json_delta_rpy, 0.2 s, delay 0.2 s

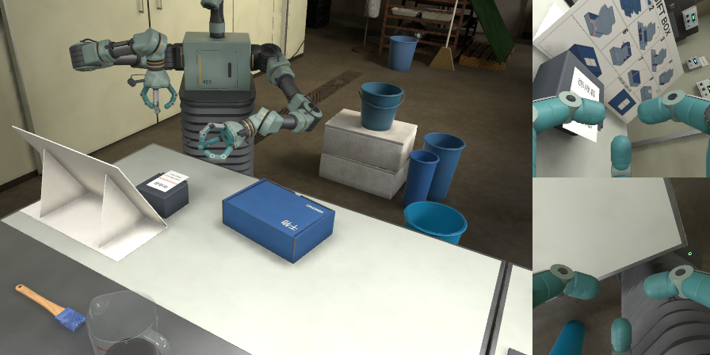R 399 -206 189, 0 0 -100, -100 0 0, 41, tips 0 -28 132, 25 14 133, -25 14 133. L 680 -47 175, 49 -86 -17, 14 -11 98, 30, tips 0 23 132, 19 -12 133, -20 -11 132. Base. Camera 1974 28 803, -87 9 -49, 8 100 4

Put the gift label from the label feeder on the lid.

{"right": {"position": {"x": -0.3, "y": 0.5, "z": 0.2}}, "left": {"position": {"x": -0.3, "y": 0.5, "z": 0.2}}, "base": {"forward": -9.3, "left": -24.9, "turn_left": 1.5}}
